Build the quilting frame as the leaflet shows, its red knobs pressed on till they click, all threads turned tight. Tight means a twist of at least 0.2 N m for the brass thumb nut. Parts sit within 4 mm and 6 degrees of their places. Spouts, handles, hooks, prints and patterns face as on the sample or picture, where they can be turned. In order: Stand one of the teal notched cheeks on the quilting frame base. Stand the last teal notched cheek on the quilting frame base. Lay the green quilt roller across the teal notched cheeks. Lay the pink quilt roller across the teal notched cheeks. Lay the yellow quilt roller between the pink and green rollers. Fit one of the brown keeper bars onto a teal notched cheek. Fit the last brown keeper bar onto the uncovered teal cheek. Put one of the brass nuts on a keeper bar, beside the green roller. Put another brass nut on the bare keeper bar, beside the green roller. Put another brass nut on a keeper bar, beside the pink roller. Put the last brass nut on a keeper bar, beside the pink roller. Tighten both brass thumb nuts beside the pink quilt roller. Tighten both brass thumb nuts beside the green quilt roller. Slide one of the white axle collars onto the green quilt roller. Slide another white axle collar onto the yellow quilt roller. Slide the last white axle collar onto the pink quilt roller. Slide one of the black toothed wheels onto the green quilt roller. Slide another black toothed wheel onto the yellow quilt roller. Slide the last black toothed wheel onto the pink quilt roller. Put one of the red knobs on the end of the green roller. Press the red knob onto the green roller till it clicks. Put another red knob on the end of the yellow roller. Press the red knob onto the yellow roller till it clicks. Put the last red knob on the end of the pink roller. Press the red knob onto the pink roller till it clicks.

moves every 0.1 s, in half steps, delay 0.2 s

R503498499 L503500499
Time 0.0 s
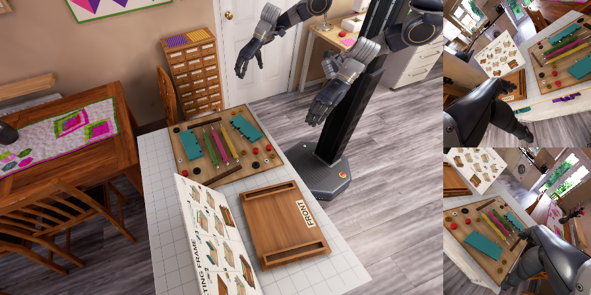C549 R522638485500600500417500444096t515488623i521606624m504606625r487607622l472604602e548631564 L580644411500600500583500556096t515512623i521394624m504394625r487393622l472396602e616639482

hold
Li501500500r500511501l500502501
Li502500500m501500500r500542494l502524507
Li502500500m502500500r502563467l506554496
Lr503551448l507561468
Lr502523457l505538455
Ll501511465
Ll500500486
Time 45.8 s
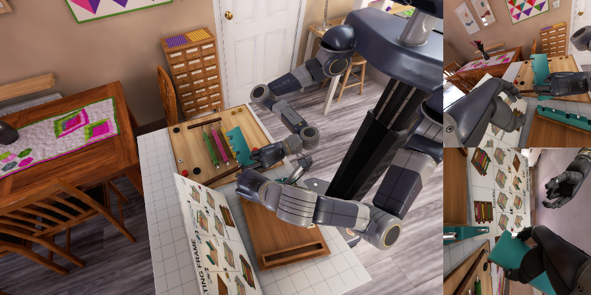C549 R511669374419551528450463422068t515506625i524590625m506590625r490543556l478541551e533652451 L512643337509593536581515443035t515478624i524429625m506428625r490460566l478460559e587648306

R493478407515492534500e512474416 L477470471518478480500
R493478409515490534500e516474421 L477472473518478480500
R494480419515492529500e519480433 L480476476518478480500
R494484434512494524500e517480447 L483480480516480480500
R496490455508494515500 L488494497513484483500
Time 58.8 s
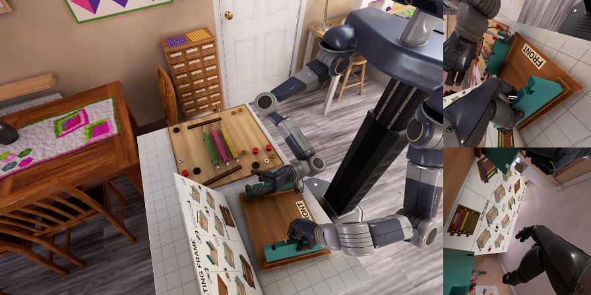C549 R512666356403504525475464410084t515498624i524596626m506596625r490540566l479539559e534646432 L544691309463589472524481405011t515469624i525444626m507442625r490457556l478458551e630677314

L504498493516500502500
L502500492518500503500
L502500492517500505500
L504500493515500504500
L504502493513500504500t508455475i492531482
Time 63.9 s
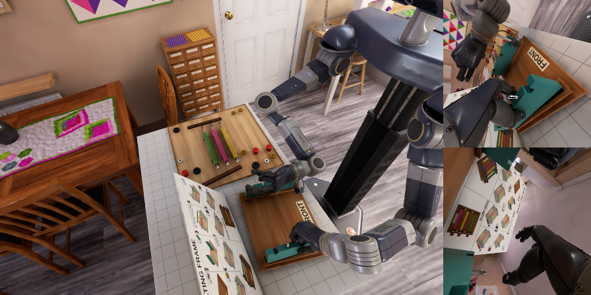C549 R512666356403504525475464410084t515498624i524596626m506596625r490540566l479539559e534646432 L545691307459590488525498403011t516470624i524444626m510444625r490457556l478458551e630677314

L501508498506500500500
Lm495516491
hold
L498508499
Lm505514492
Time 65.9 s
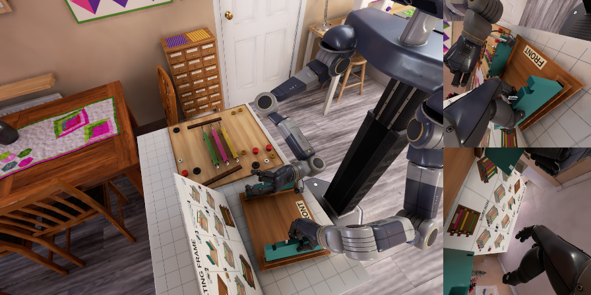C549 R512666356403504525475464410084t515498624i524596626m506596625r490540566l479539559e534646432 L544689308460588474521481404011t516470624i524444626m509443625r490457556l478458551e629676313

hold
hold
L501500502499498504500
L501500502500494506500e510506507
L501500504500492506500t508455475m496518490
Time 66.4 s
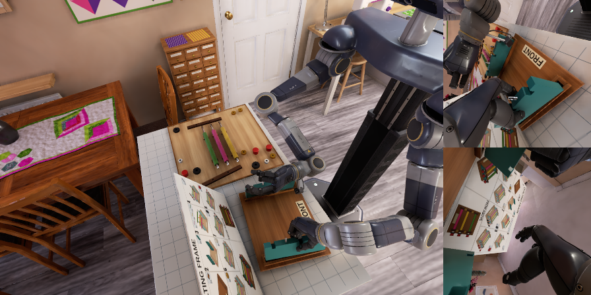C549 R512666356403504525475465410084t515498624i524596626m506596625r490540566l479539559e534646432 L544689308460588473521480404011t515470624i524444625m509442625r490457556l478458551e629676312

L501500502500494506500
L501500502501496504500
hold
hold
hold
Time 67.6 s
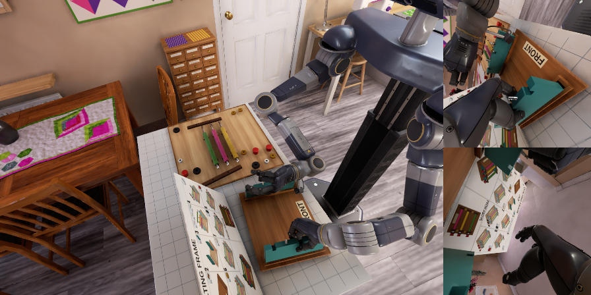C549 R512666356403504525475464410084t515498624i524596626m506596625r490540566l479539559e534646432 L544691308458586471527481406011t515470624i524444625m509443625r490457556l478458551e632679316

L505498504501502498500
hold
L501500502499500498500
L499500502499500498500
hold
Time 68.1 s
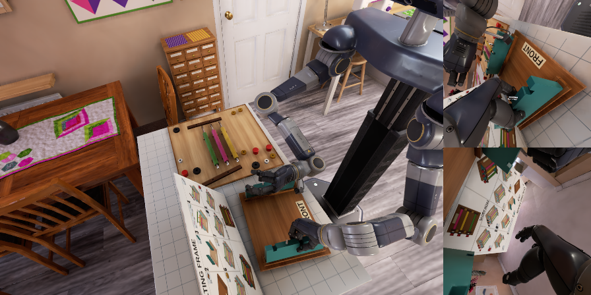C549 R512666356403504525475464410084t515498624i524596626m506596625r490540566l479539559e534646432 L544691308458586472526482405011t516470624i524444626m509443625r490457556l478458551e632679316

L500498506501500498500
L500498508t509455475i493528484m496519489
L500498506504500501500
L501498502508500502500
L503498497512500503500
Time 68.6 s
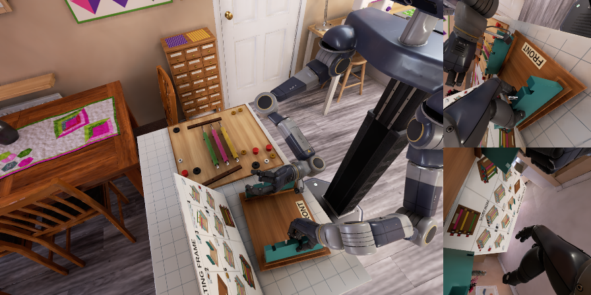C549 R512666356403504525475464410084t515498624i524596626m506596625r490540566l479539559e534646432 L544692309460587472526481405011t516470624i524444625m509443625r490457556l478458551e631678316

L504498495515500504500
L504498495518500503500
L504498493518500503500
L504500493517500505500
L504500493513498504500
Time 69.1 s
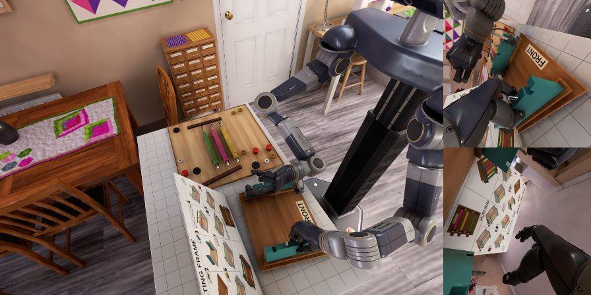C549 R512666356403504525475464410084t515498624i524596626m506596625r490540566l479539559e534646432 L544692308457589484526495404011t515470624i524444625m509443625r490457556l478458551e631678315

L503500497510498503500
L501500498506500502500
hold
hold
hold
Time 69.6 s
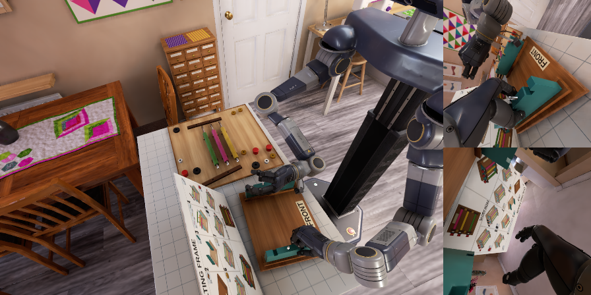C549 R512666356403504525475464410084t515498624i524596626m506596625r490540566l479539559e534646432 L545693306455589493526505404011t516470624i524444625m509443625r490457556l478458551e631678316

L501504502
L501510502
L501512502
L501514502
L501514502
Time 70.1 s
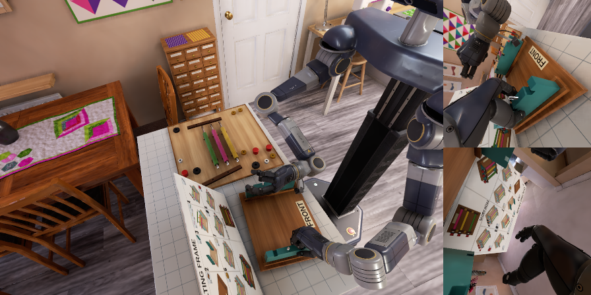C549 R512666356403504525475464410084t515498624i524596626m506596625r490540566l479539559e534646432 L545694306455589493526505404011t516470624i524444625m509443625r490457556l478458551e632679316

L499518502
L499520502
Lt507453473i494524487m496520487
hold
hold
L499520502
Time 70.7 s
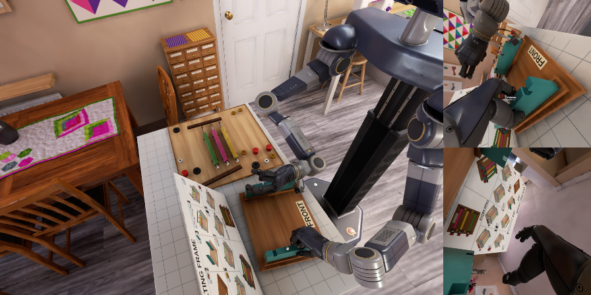C549 R512666356403504525475464410084t515498624i524596626m506596625r490540566l479539559e534646432 L545695306454589492527505404011t514469624i524444625m508443625r490457556l478458551e632679317

L499524502
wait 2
L499516502
L500510500
L500504500
L502500501t506463484i495519492m498516492
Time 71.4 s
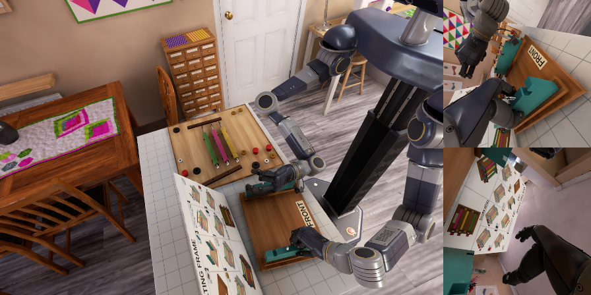C549 R512666356403504525475464410084t515498624i524596626m506596625r490540566l479539559e534646432 L545695306454589492527505404011t513469624i524444625m507443624r490457556l478458551e632679317

Lt501486497i498507498m499506498
L501500502t499501500i500499500m499500500
Lt499502499i500498499m499498499
Lt500502499i500497499m500497499
Lt500503499i500496499m500496499
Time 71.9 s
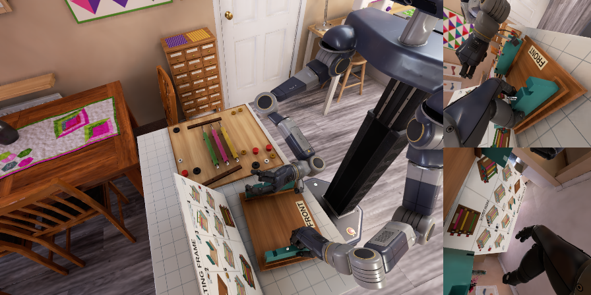C549 R512666356403504525475464410084t515498624i524596626m506596625r490540566l479539559e534646432 L545695306455589493526505404015t514472625i524443626m508441625r490457556l478458551e632679317

Lt501505500i500490500m499492500r500501502l500502504
Lt501503501i500492501m499494501r500502506l500501503
Lt501500501r500501504l501502506
Li499499500l501500503
Lr500500502l500500503
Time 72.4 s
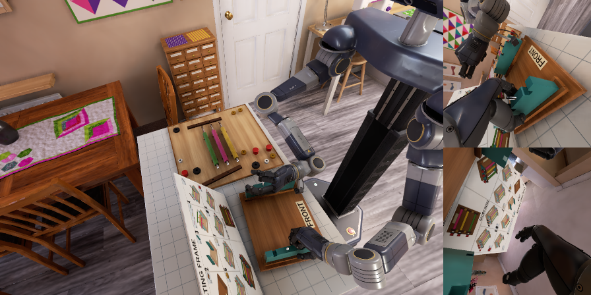C549 R512666356403504525475464410084t515498624i524596626m506596625r490540566l479539559e534646432 L545695306455589493526505404028t514476624i524434625m507434624r490458559l478460553e632679317

Ll500500502
Lr500500502
L501498502r500500502
L501488502r500500502l501500501
L501476502r500500502
L501464502
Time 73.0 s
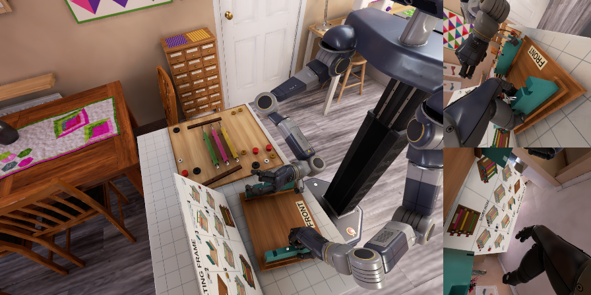C549 R512666356403504525475464410084t515498624i524596626m506596625r490540566l479539559e534646432 L545695306455589493526505404027t514475625i523433625m507433625r490459564l478460558e632679317

L501452502t501502499i500497500m499497500r500501501l500501501e495482474
L501440502501498498500t501502499
L504428499502492499500t500502500r500501501
L511422499505482495500
L520420497509472492500
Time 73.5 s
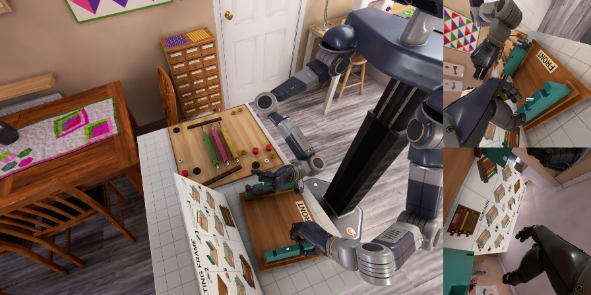C549 R512666356403504525475464410084t515498624i524596626m506596625r490540566l479539559e534646432 L545680306456589492529506404032t515477624i523430625m506430625r490460566l478461560e630674310

L524430495509468492500
L527446491509466490500
L528458489509466490500
L530464490511466491500e512490489
L530470490511464491500e520490487
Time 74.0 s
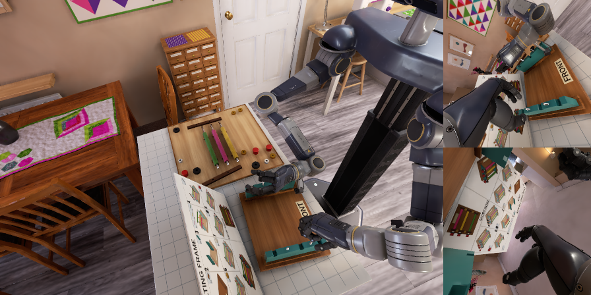C549 R512666356403504525475464410084t515498624i524596626m506596625r490540566l479539559e534646432 L552663303467594488556510418033t515477624i523430625m506430625r490460566l478461560e630671305

L530476490509464490500e530486484
L530482490509466490500e529488487
L532488490509466490500e530488490
L532492490511466491500e536490491
L532496490511466491500e528494496
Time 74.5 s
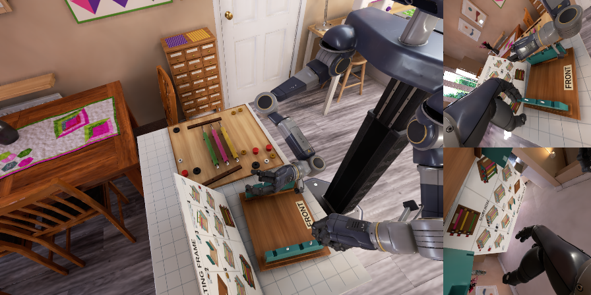C549 R512666356403504525475464410084t515498624i524596626m506596625r490540566l479539559e534646432 L560658300480597488581510442033t515477624i523430625m506430625r490460566l478461560e637667302

L530500490509466490500e525496499
L530504490509466490500e534492499
L530508490509466490500e532496503
L530512490509466490500e522504510
L526516491509466490500e515510515
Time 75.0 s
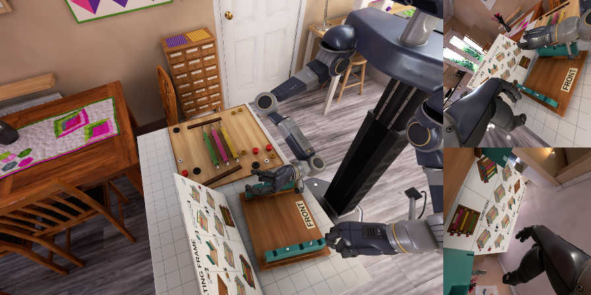C549 R512666356403504525475464410084t515498624i524596626m506596625r490540566l479539559e534646432 L569658296492599493596506472033t515477624i523430625m506430625r490460566l478461560e646666302

L523518492509468492500e510512515
L516518494506476493500
L511512499505484495500
L506506502
hold
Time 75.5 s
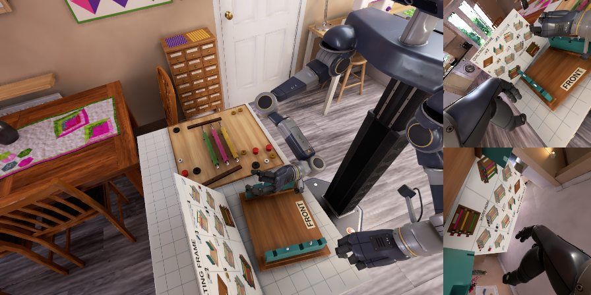C549 R512666356403504525475465410084t515498624i524596626m506596625r490540566l479539559e534646432 L574663294500600500600500498033t515477624i523430625m506430625r490460566l478461560e649669306

L501498502
hold
Rt500504500i500496500m500496500
R498494508497502495500t500512500i500489500m500488500
R494488515495504490500t500512500i500489500m500488500
R485480529490506485500t500511500i500489500m500488500
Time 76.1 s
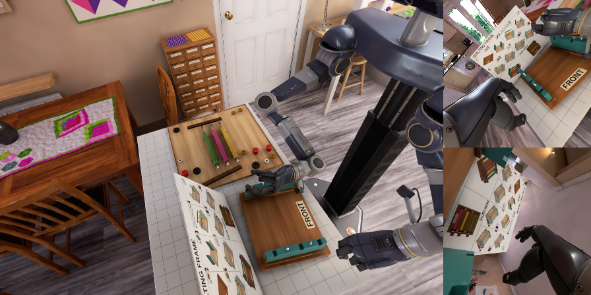C549 R512666356403505525475464410079t515500625i524594626m506594625r490540566l479539559e534646432 L575663294500600500600500499033t515477624i523430625m506430625r490460566l478461560e649669306

R476476541486508477500t500510500i500489500m500488500
R469476549482510474500t500510500i500488500m500488500
R467480557481512472500t500509500i500494500m500495500e488498555
R466484561480512469500t500503500i500494500m500496500e491498562 L501498502500498500500
R463484562481512472500t500503500i500497500
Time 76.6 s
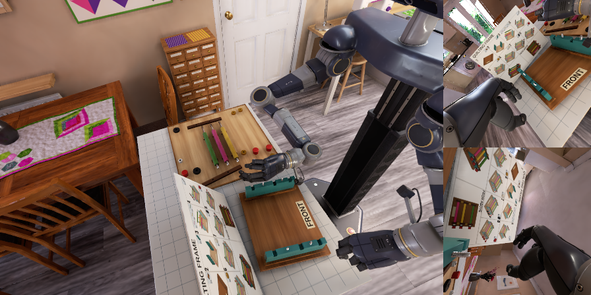C549 R506662366408527530461460417042t515518625i524575626m506574625r490540566l479539559e531646441 L575663294500600500600500499033t515477624i523430625m506430625r490460566l478461560e649669306

R461488564481512472500t500503499m500497499
R460492568482512470500t501515497i499493498m500492498r500500498l500500498
R459494569481512472500t500503500i500498500m500498500r499500500l500500501e509506571
R457498569481512472500t499498501i500501500m500502501r500500501l500500501e512504568
R457502569481512472500r500500501e516506567
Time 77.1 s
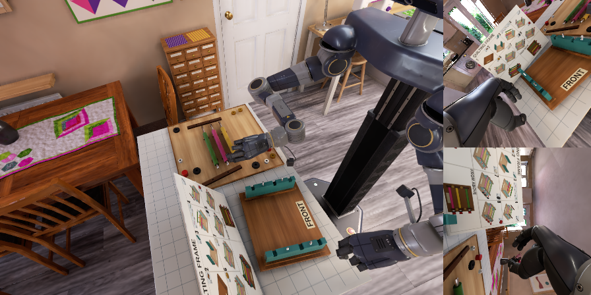C549 R496660383424557532441460430024t516528623i523568625m506567624r490540565l479539558e531647459 L575663294500600500600500499033t515477624i523430625m506430625r490460566l478461560e649669306

R457506569481512472500
R457508569482512470500t500499500i500501500
R457512569482512470500
R459518569481510472500e527508551
R459522569479512471500e528506548
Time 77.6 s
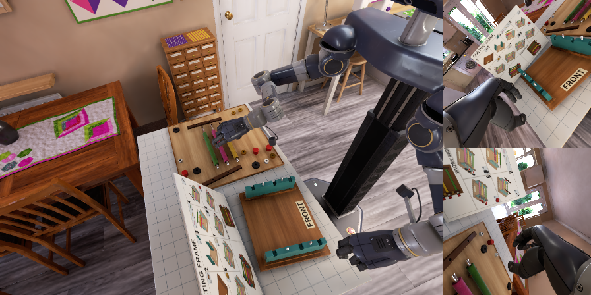C549 R483663403450582526422469446033t515523624i524571625m506571625r490540566l479539560e537650480 L575663294500600500600500499033t515477624i523430625m506430625r490460566l478461560e649669306

R457524569479512471500
R458532565481512472500
R461540564481512472500
R463546562481510472500
R465556559481510472500
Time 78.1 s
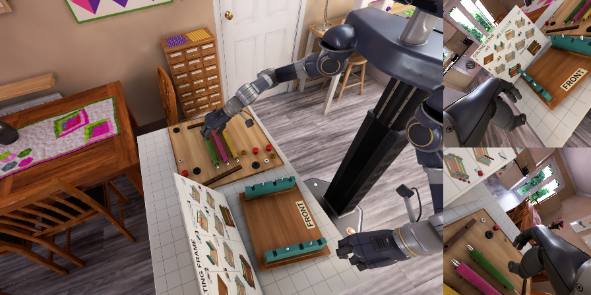C549 R474671419474595515411482458033t515523624i524571625m506571625r490540566l479539560e544652488 L575663294500600500600500499033t515477624i523430625m506430625r490460566l478461560e649669306

R469566551483510472500e510508507
R479570536487508480500
R487564523493506488500
R497548510495504495500
R501530502
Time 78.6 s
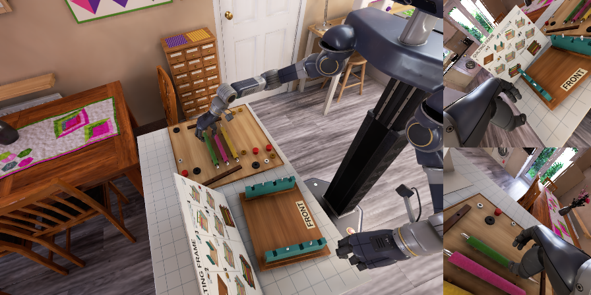C549 R466690432499600501405500468033t515523624i524571625m506571625r490540566l479539560e549657491 L574663294500600500600500499033t515477624i523430625m506430625r490460566l478461560e649669306

R502514501
hold
R502498501
hold
hold
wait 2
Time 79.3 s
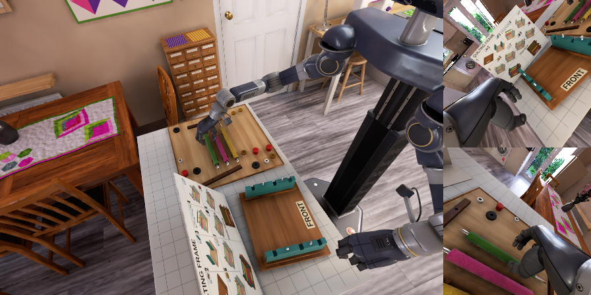C549 R466694432500600500405500469033t515523624i524571625m506571625r490540566l479539560e550659490 L575663294500600500600500499033t515477624i523430625m506430625r490460566l478461560e649669306

R502498499
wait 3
R501506502
R501514502
R501526502
R499534502
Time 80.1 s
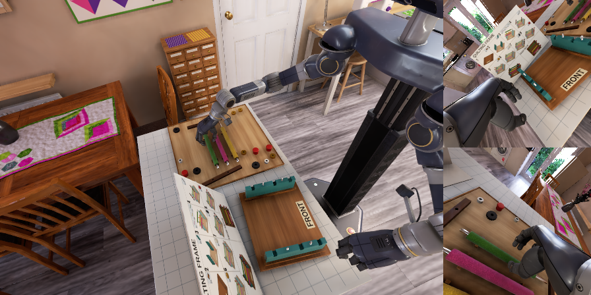C549 R466695432500600500405500469033t515523624i524571625m506571625r490540566l479539560e550659490 L575663294500600500600500499033t515477624i523430625m506430625r490460566l478461560e649669306

R500534500e503506497
R502530501t500505500i500496500m500496500
R503524503500500500500t500511500i500489500m500488500
R504518501t500506499i500498500m500497499r500500499l500500499
R502508501t500502500i500498500m500498500r500501500l501500500
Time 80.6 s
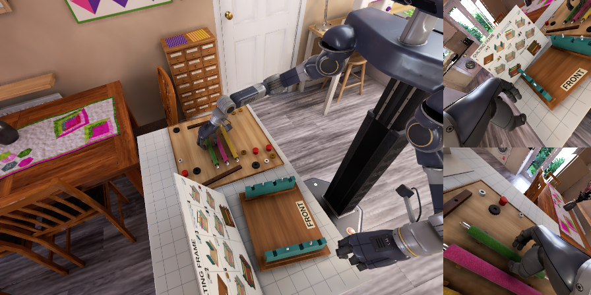C549 R466705432500600500405500469024t515528625i524566625m506566626r490540566l479539560e552662489 L574663294500600500600500499033t515477624i523430625m506430625r490460566l478461560e649669306

Rt500504499i500497499m500497499
Rt501512497i499492498m500492498r500500498l500500498
Rt502520493i499489497m499489496r500500497l500500497
Rt502521492m499490496
Rt502521493r500500497l501501497
